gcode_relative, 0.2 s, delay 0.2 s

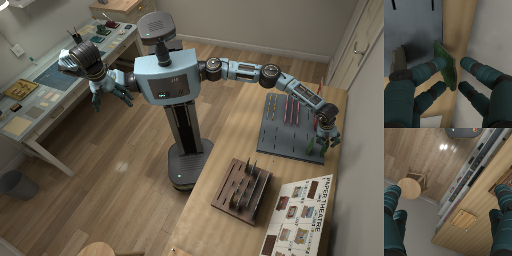R 367 -184 570, 0 0 -100, 0 100 0, 112, tips 19 -66 131, 19 66 131, -19 66 131, -19 -66 131. L 421 747 137, 11 27 -96, 38 88 29, 16, tips 19 23 131, 19 -10 131, -19 -10 131, -19 22 131. Base. Camera 998 146 1162, -61 -5 -79, 8 99 -13

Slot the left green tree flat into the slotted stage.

T2 G91 G1 X-0.1 Y0.1 Z-0.9 A0.0 B0.0 C0.0 S16.1
